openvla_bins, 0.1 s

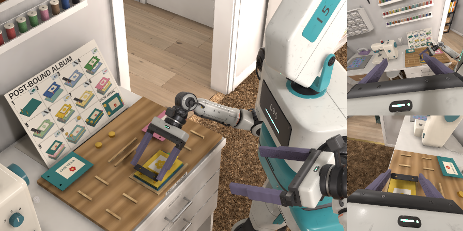R -86 176 1606, -49 86 -9, -79 -40 46, 99. L 169 117 1067, -78 -5 62, 56 -51 65, 128. Base. Camera 1279, -1 -75 -66

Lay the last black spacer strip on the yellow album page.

128 128 128 128 128 128 179 128 128 128 128 128 128 255 128 128 128
